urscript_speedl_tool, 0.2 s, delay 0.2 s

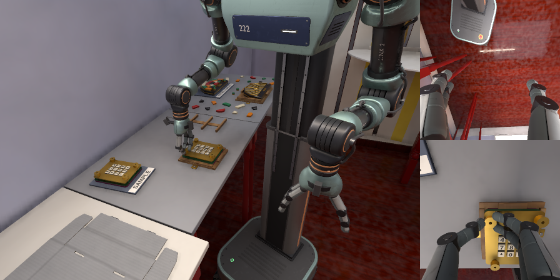R -135 568 854, -1 100 0, 39 0 92, 11, tips 0 -16 145, 12 12 146, -12 13 146. L 229 506 434, 0 100 0, 85 0 -52, 126, tips 0 75 145, 12 -74 147, -12 -74 147. Base. Camera 621, -3 53 85, 100 6 0

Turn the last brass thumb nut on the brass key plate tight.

speedl(in_tool([0.003, -0.001, -0.005, 0.01, 0.00, -1.92]), a=5) # right
rq_move(217) # right
set_thumb([0.000, -0.010, 0.002]) # right
set_index([0.000, 0.007, 0.001]) # right
set_middle([0.000, 0.006, 0.001]) # right
speedl(in_tool([0.001, -0.001, -0.001, 0.00, 0.00, 0.00]), a=5) # left
rq_move(0) # left
set_thumb([0.000, 0.000, 0.000]) # left
set_index([0.000, 0.000, 0.000]) # left
set_middle([0.000, 0.000, 0.000]) # left
set_base([0.000, 0.000, 0.00])
